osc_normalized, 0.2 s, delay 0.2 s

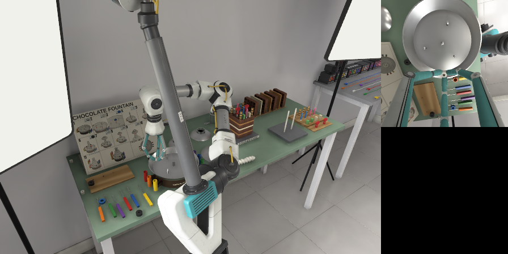R 434 -116 138, 1 1 -100, -55 84 1, 11, tips 0 -13 199, 10 6 199, -10 6 199. Base. Camera -339 506 907, 57 -63 -52, -74 -68 1

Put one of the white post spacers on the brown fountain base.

[-0.133, -0.224, -0.068, 0.002, 0.011, 0.124, 1.00, 0.000, 0.000, 0.000, 0.000, 0.000, 0.000, 0.000, 0.000, 0.000, 0.000, 0.000, 0.000]
